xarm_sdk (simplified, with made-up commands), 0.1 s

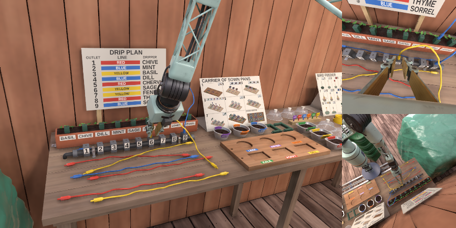R 464 -784 100, 1 -62 -79, -100 -1 0, 24. Base. Camera 774 165 602, -35 -85 -38, -93 36 6
arm.set_servo_cartesian([463.6, -784.5, 100.0, -179.9, -38.0, -89.3])
arm.set_gripper_position(118)
base.move(0.0, 0.0, 0.0)

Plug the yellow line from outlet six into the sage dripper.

arm.set_servo_cartesian([454.3, -767.0, 131.0, -188.3, -39.7, -83.0])
base.move(0.1, 0.0, 0.0)
